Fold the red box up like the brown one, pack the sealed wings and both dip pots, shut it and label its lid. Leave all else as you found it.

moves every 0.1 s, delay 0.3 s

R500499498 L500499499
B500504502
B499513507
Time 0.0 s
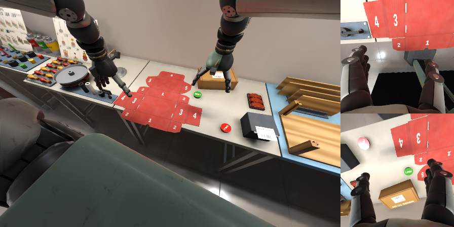C555 R547584351500600500410501544126t500425645i523574647m500574647r477574647e574499280 L439589348500600500590499457126t500576645i523426647m500426647r477426647e398485290 E526555

B498526514
B497538521
L495501500 B496548526
B495554529
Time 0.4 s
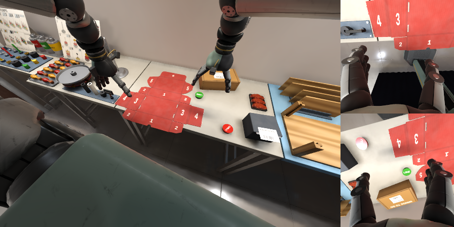C554 R546584351500600500410500544126t500425645i523574647m500574647r477574647e574499280 L438588349500600500590500457126t500576645i523426647m500426647r477426647e398485291 E526555

R500499499 B495556531
B495554530
B495550528
B496543524
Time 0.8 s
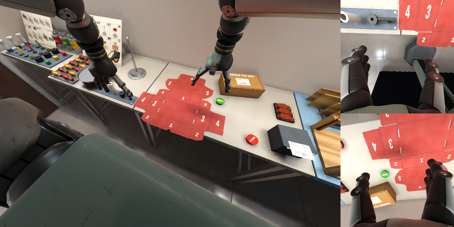C555 R547584351500600499410501544126t500425645i523574647m500574647r477574647e577499278 L438589348501600499590499457126t500576645i523426647m500426647r477426647e402485290 E526555

B497533519
B498521512
B499509505
hold
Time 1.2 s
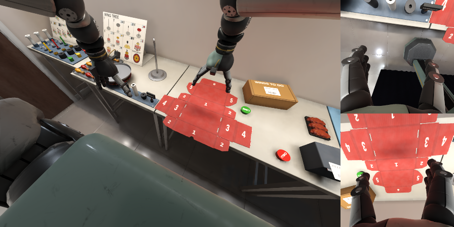C555 R548584350501600499410501544126t500425645i523574647m500574647r477574647e577499278 L439589348501600499590499457126t500576645i523426647m500426647r477426647e401485290 E526555

hold
hold
hold
hold
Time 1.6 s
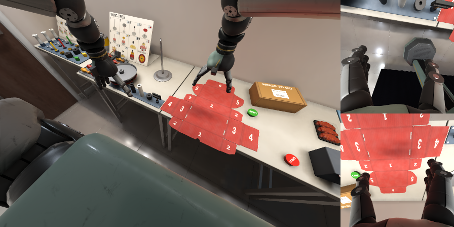C555 R548584351500600500410501544126t500425645i523574647m500574647r477574647e575499280 L439589348500600500590499456126t500576645i523426647m500426647r477426647e398485290 E526555

hold
hold
hold
hold
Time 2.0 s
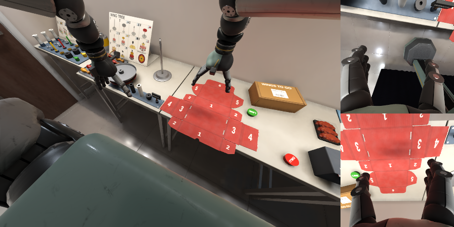C555 R547584351501600499410501544126t500425645i523574647m500574647r477574647e574499280 L438589348501600499590499457126t500576645i523426647m500426647r477426647e398485290 E526555

E498500
E481498
E452496
E419493
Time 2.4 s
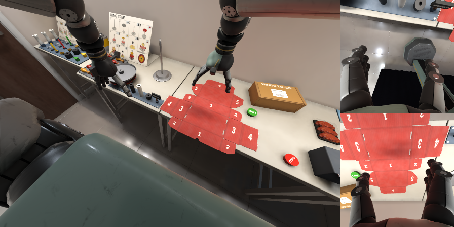C555 R547584351500600500410501544126t500425645i523574647m500574647r477574647e574499280 L438589348500600500590499457126t500576645i523426647m500426647r477426647e398485290 E526555

E397491
E393490
E409492
E442495
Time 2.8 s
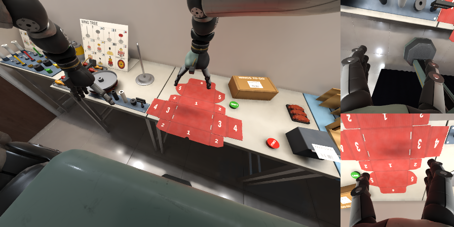C553 R520585358501600500403501523126t500425645i523574647m500574647r477574647e562499294 L415589332501600500597499477126t500576645i523426647m500426647r477426647e388485266 E513554

hold
hold
hold
hold
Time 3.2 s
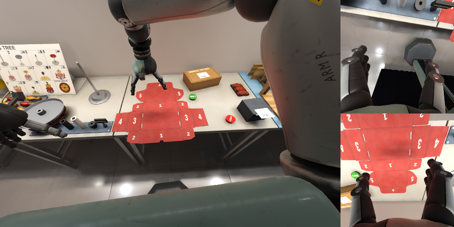C552 R475585356501600500401501487126t500425645i523574647m500574647r477574647e536500312 L385590294501600500599499513126t500576645i523426647m500426647r477426647e383486223 E493552

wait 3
R501495499e498497500 L501495499e499496502
R501489499e498491500 L501488499e499490502
R501482499e498484500 L501481499e500483502
R502476499e497480499 L502476499e501479502
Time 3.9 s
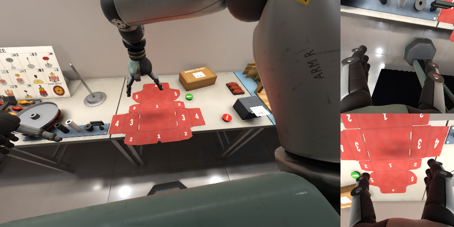C551 R472585355501600500401501485126t500425645i523574647m500574647r477574647e534500312 L384590292501600500599499515126t500576645i523426647m500426647r477426647e384486221 E491552

R502472499e497478498 L501473499e502477501
R501476499e497480499 L501476499e501479502
R501479499e497481500 L501479499e499480503
R501479499e498481500 L501479499e499480503
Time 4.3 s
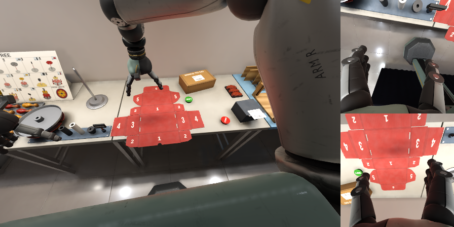C551 R472584355501600500401501485126t500425645i523574647m500574647r477574647e534501312 L384589292501600500599499515126t500576645i523426647m500426647r477426647e384487220 E491552

R501479499e498481500 L501479499e499480503
R502478499e498480500 L502478499e500479502
R502479498e498481501 L502479499e499480503
R502479498e498481501 L501479499e499480503
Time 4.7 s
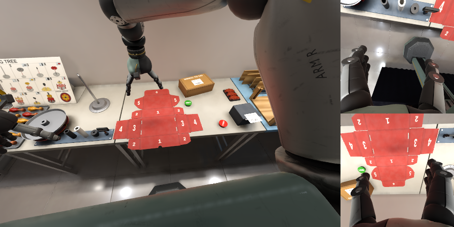C551 R472583355501600500401501485126t500425645i523574647m500574647r477574647e534500311 L384588292501600500599499515126t500576645i523426647m500426647r477426647e385486220 E491552

R501480499e497481501 L501480499e499480503
R501485499e498483502 L501484499e497481504
R501492499e498490502 L501491499e497488505
hold
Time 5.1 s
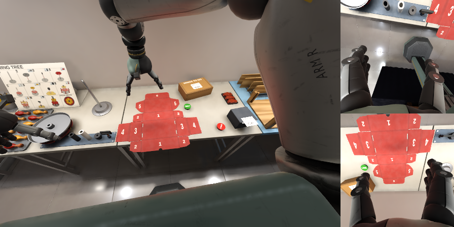C551 R472583355501600500401501485126t500425645i523574647m500574647r477574647e534500312 L384588292501600500599499515126t500576645i523426647m500426647r477426647e384486220 E491552

hold
hold
hold
R503501497501500500500
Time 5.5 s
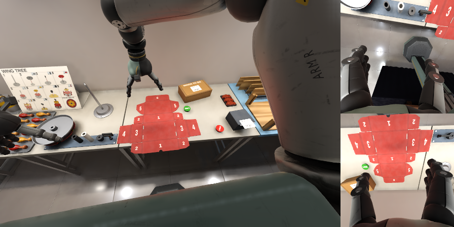C551 R472586355501600500401501485126t500425645i523574647m500574647r477574647e534500312 L384590292501600500599499515126t500576645i523426647m500426647r477426647e384486221 E491552

R506512493506501501500t500503500i500496500m500496500r500496500 Lt500496500i500504500m500504500r500504500
R509525488511503503500t500507500i500493500m500493500r500493500 Lt500493500i500508500m500508500r500508500
R514537482515504504500t500510500i500491500m500491500r500491500 Lt500490500i500510500m500510500r500510500
R515544479519505505500t500505502i500498501m500498501r500498501 Lt500489500i500510500m500510500r500510500
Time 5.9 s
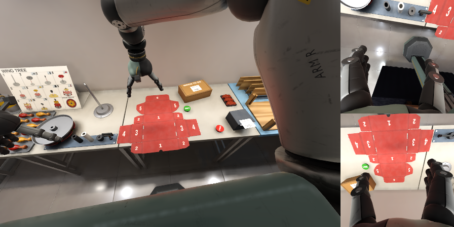C551 R473586355501600502401501486126t500425645i523574647m500574647r477574647e535500312 L384590292501600500599499515126t500576645i523426647m500426647r477426647e384486221 E491552

R515548477520505505500t500498500i500501500m500501500r500501500e511511509 Lt500491500i500510500m500510500r500510500
R514548476520505505500t500500499i500498499m500498499r500498499 Lt500493500i500510500m500510500r500510500
R514548477520505505500i500497499m500497499r500497499 Lt500494500i500511500m500511500r500511500
R515548478520505504500t500503499i500497499m500497499r500497499 Lt500494500i500511500m500511500r500511500
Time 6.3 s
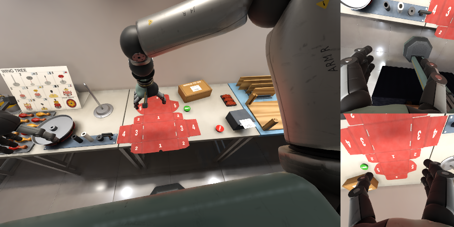C552 R477604348496597526400498492116t500432646i523567647m500567647r477567647e547503318 L384590292501600500599499515108t500564645i523439647m500439647r477439647e383486221 E491552

R516549478520505504500t500506501i500498501m500498501r500498501e447530500 Lt500493500i500511500m500511500r500511500
R515550479520504505500t500516503i500492502m500492502r500492502e434539494 Lt500492499i500511500m500511500r500511500
R511550483516503504500t500501500i500499500m500499500r500499500e438551492 Lt500491499i500512500m500512500r500512500
R507549488511503503500t500502500i500498500m500498500r500498500e459562498 Lt500491500i500512500m500512500r500512500
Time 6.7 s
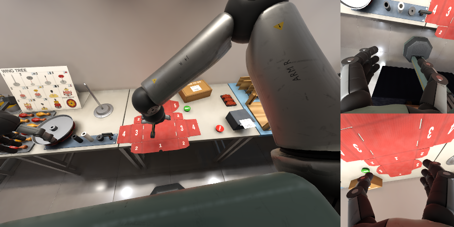C551 R484625339493584553400493498112t500434645i523563647m500563647r477563647e540511321 L384590292501600500599499515088t500557646i523452647m500452647r477452647e384486221 E491552

R505545494506502502500t500494498i500504499m500504499r500504499e478557501 Lt500490500i500512500m500512500r500512500
R503536498e494545504 Lt500490500i500512500m500512500r500512500
R502520500e502524504 Lt500490500i500512500m500512500r500512500
Re502508502 Lt500490500i500512500m500512500r500512500
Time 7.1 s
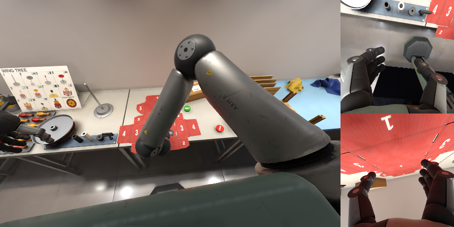C551 R488646333492571569401488500103t500439646i523560647m500560647r477560647e517532319 L384590292501600500599499515065t500548645i523465647m500465647r477465647e384486221 E491552

Lt500489500i500508500m500508500r500508500
R500498498 Lt500488500i500506500m500506500r500506500
Lt500488500i500505500m500505500r500505500
Lt500488500
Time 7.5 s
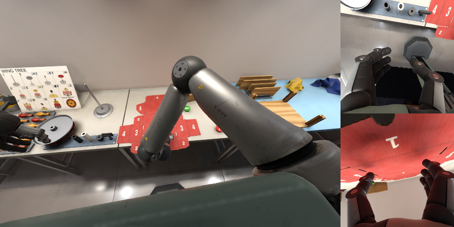C551 R488654333492571570401488500109t500436645i523563647m500563647r477563647e515544320 L384590292501600500599499515040t500537645i523479647m500479647r477479647e384486221 E491552

L503498499t500491500i500501500m500501500r500501500
R502498499 Lt500493498i500504499m500504499r500504499
L502498498t500498500i500500499m500500499r500500499
Lt500496500
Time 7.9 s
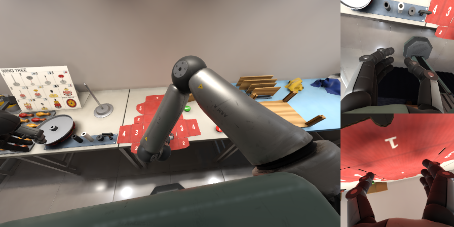C551 R488654333492571570401488500109t500436645i523563647m500563647r477563647e515544320 L384590292501600500599499515021t500524645i523485647m500485647r477485647e384486221 E491552

Lt500494498i500502499m500502499r500502499
Lt500488495i500506498m500506498r500506498
Lt500499500i500499500m500499500r500499500
L500499500501498499500i500497501m500497501r500497501
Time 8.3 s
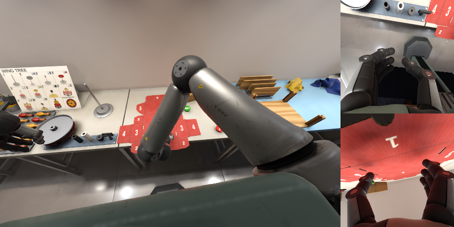C551 R488653333492571570401488500109t500436645i523563647m500563647r477563647e515544320 L384590292501600500599499515016t500519645i523485646m500485646r477485646e384486221 E491552

L499499501502495498500
L497499502503492497500
L496499502503489496500
L494500503504485494500
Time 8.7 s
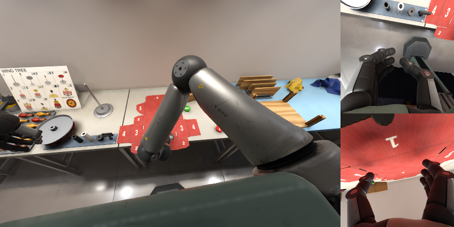C551 R488653333492571570401488500109t500436645i523563647m500563647r477563647e515544320 L384590292502600501598498518011t500515644i523486646m500486646r477486646e384486220 E491552

L493500505505482493500
L492502506505479491500
L491503507504477489500
L491505508504475487500
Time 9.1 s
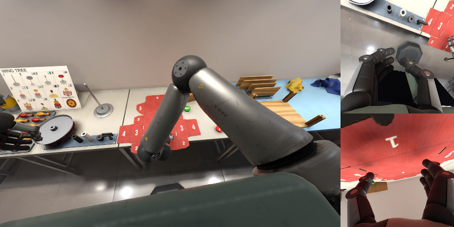C551 R488653333492571570401488500109t500436645i523563647m500563647r477563647e515544320 L381590294509599507593489536014t500516645i523485646m500485646r477485646e380490216 E491552

L492507510504473485500e479535488
L493510512503472483500e478540490
L495513514501471481500e478543494
L498515517499471479500e480545499
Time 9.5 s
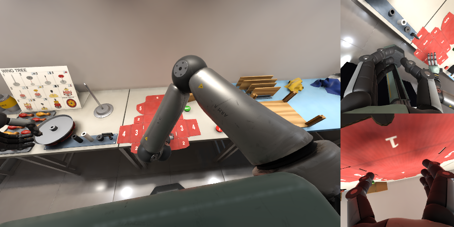C551 R488653333492571570401488500109t500436645i523563647m500563647r477563647e515544320 L378592298522596519571472564014t500516645i523485646m500485646r477485646e373500211 E491552

L502517521497472477500e481547503
L506519524495472475500e483548509
L510519528493473475500e485549515
L516520531490475474500e487550522
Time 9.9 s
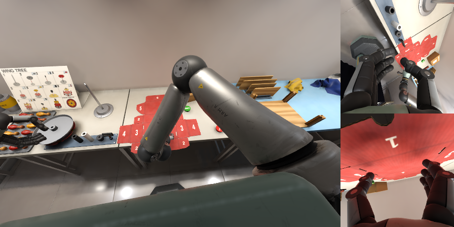C551 R488653333492571570401488500109t500436645i523563647m500563647r477563647e515544320 L376598306539587532526457586014t500516645i523485646m500485646r477485646e364518207 E491552

L522520535488478474500e489547529
L527519538486480475500
L533517541483482475500
L538515542482484477500e500535545
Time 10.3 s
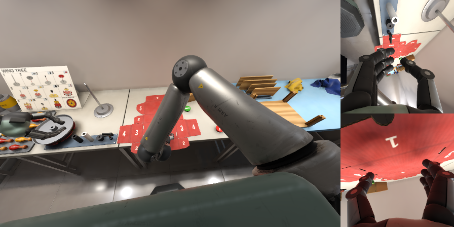C551 R488654333492571570401488500109t500436645i523563647m500563647r477563647e515544320 L382607319556573540476468592014t500516645i523485646m500485646r477485646e358539213 E491552

L542512542480487479500e504524550
L545507542479489482500e508519554
L547507540477490485500e512514556
L546507537476491489500e515506557
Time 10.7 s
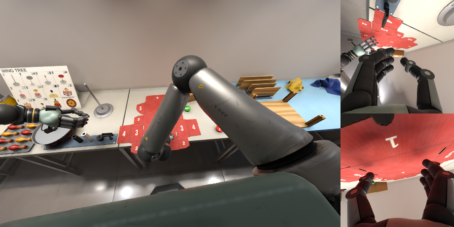C551 R488653333492571570401488500109t500436645i523563647m500563647r477563647e515544320 L396614337570560538448506585014t500516645i523485646m500485646r477485646e356556230 E491552

L544504534477492493500e518499554
L542503531477492497500e521494553
L538502528477492500500e525488550
L532501526479492504500e527483548
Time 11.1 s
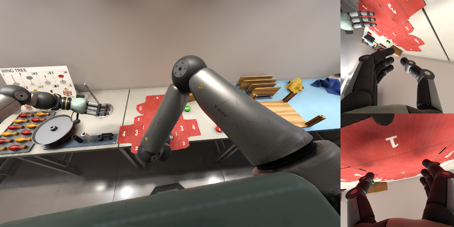C552 R488654333492571570401488500109t500436645i523563647m500563647r477563647e515544320 L416618354578556528442545568014t500516645i523485646m500485646r477485646e361562253 E491552

L526499524481491506500e527479543
L521496522483490508500e528475537
L515493521485490510500e530473535
L510491520488490510500e529475530
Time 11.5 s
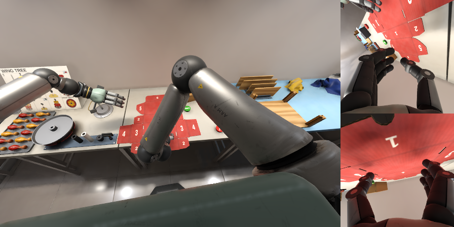C552 R488653333492571570401488500109t500436645i523563647m500563647r477563647e515544319 L431619366574565517435563543014t500516645i523485646m500485646r477485646e370557275 E491552

L507489519490489511500e528476526
L504487517492489511500e527475521
L502485516494490510500e527475518
L500485514496490509500e524479514
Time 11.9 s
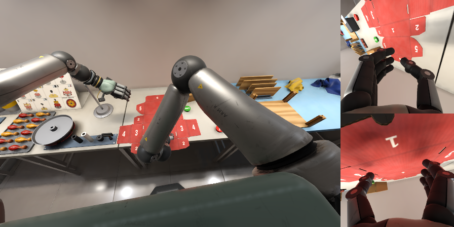C552 R488654333492571570401488500109t500436645i523563647m500563647r477563647e515544319 L436617376562578512422559518014t500516645i523485646m500485646r477485646e382546289 E491552

L499485512497491508500e520483511
L498486510498492507500e518485509
L498488508499494506500e516489508
L499490505499496504500e513492506
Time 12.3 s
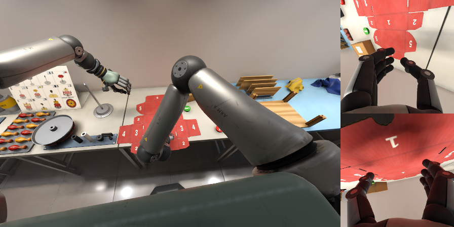C552 R488653332492571570401488500109t500436645i523563647m500563647r477563647e514544319 L435611383548587514412548501014t500516645i523485646m500485646r477485646e392536296 E491552

L501493503499497502500
hold
hold
L501499498
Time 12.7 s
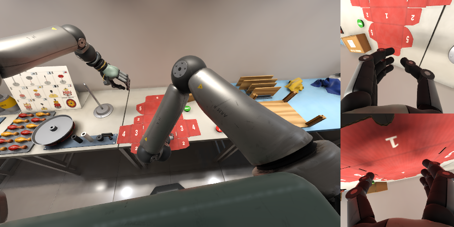C552 R488653332492571570401488500109t500436645i523563647m500563647r477563647e514544319 L434606387540590515409542492014t500516645i523485646m500485646r477485646e397530299 E491552

hold
hold
L501499498
hold
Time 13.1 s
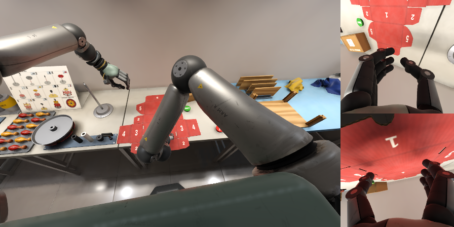C552 R488653332492571570401488500109t500436645i523563647m500563647r477563647e515544319 L434606387540591515409541491014t500516645i523485646m500485646r477485646e398529299 E491552

L501499498
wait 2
L501512500501500500500
L501526501501500499500
L501539503501500498500
L500544505501500498500
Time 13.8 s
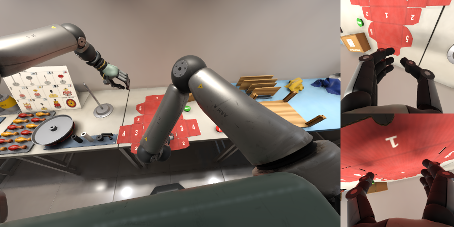C552 R488653332492571570401488500109t500436645i523563647m500563647r477563647e514544319 L434606387540590516409541492014t500516645i523485646m500485646r477485646e398529299 E491552

L500547504501500498500
L501548504502500498500
L501547504502500498500
L500546503502500498500
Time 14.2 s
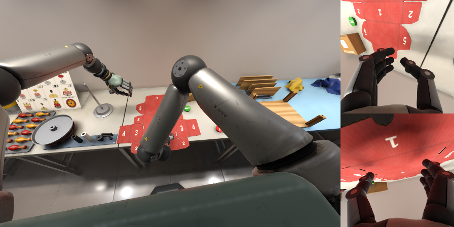C552 R488653332492571570401488500109t500436645i523563647m500563647r477563647e515544319 L434624389542589516410544492014t500516645i523485646m500485646r477485646e398539301 E491552

L500539503501499498500
L500530502501499499500
L501516501
L501505499501500500500
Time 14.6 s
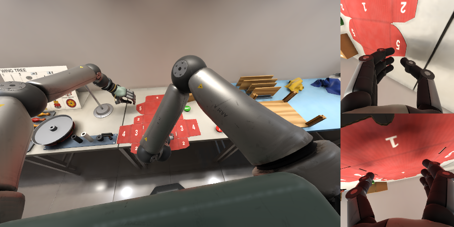C552 R488653332492571570401488500109t500436645i523563647m500563647r477563647e515544319 L433645391545587518412547493014t500516645i523485646m500485646r477485646e401553303 E491552

hold
hold
R502507500500499500500 L501507497
R503513500e507516506 L502517497500501500500
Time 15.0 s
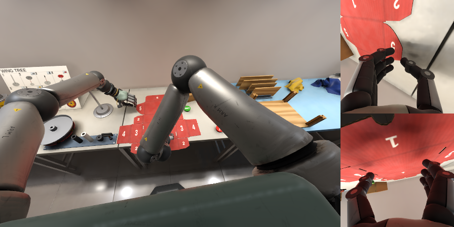C552 R488653332492571570401488500109t500436645i523563647m500563647r477563647e514544319 L433651392546587519413548493014t500516645i523485646m500485646r477485646e404559304 E491552

R503513500e510519507 L503519497
R502510500e510516505 L504514499
R501508499e506511504 L502507498
R501510498500500501500e503510502 L501502498
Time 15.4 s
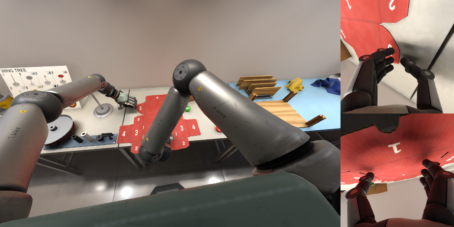C552 R488657333491571570401488500109t500436645i523563647m500563647r477563647e516547320 L434656391546587518413548494014t500516645i523485646m500485646r477485646e405561305 E491552

R501511498
Lt500502501
hold
Rt500499500 Lt500503502
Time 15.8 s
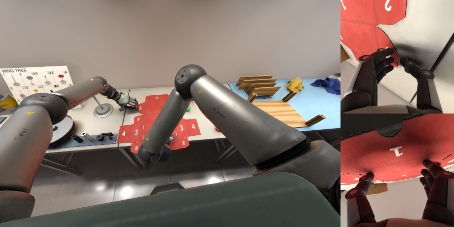C551 R488658334492570571401489499109t500436645i523563646m500563647r477563647e517551322 L434659392546587519413548494013t500515644i523485646m500485646r477485646e407565306 E491552

Lt500501501i500501500m500501500r500501500
R501512499i500499501 L501500500t500498501i500504500m500504500r500504500
R501513499 L500500500t500497501
L499500500t500497501i500505500m500505500r500505500
R501514498t500499501i500498501 L499500500t500496500i500505500m500505500r500505500
L499500500t500496500i500505500m500505500r500505500
